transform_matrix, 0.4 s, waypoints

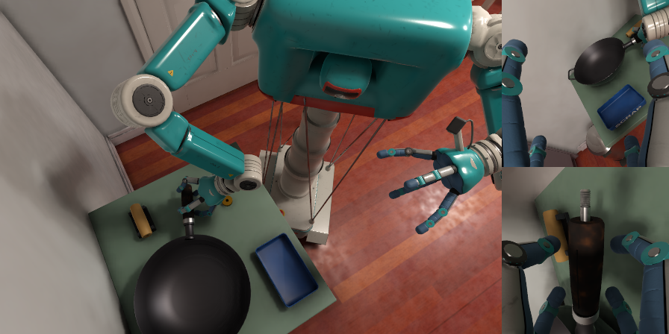R 403 -336 73, 26 -72 -64, 50 67 -54, 65, tips 0 -40 123, 39 0 123, 0 39 123, -39 0 123. L 394 110 370, 46 -82 -34, -84 -52 13, 126, tips 0 73 123, 73 0 123, 0 -73 123, -73 0 123. Camera 643 -123 881, -42 -7 -90, -20 98 1
right matrix: -0.822 0.504 0.265 0.403 0.179 0.670 -0.721 -0.336 -0.541 -0.545 -0.641 0.073; gripper: 0.065; thumb: 0.000 -0.040 0.123; index: 0.039 0.000 0.123; middle: 0.000 0.039 0.123; ring: -0.039 0.000 0.123
left matrix: 0.281 -0.843 0.458 0.394 -0.227 -0.522 -0.822 0.110 0.932 0.127 -0.338 0.370; gripper: 0.126; thumb: 0.000 0.073 0.123; index: 0.073 0.000 0.123; middle: 0.000 -0.073 0.123; ring: -0.073 0.000 0.123

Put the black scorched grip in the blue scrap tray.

right gripper: 0.040; thumb: 0.000 -0.028 0.123; index: 0.027 0.000 0.123; middle: 0.000 0.027 0.123; ring: -0.027 0.000 0.123
left matrix: 0.281 -0.843 0.458 0.394 -0.227 -0.523 -0.822 0.110 0.932 0.127 -0.338 0.370
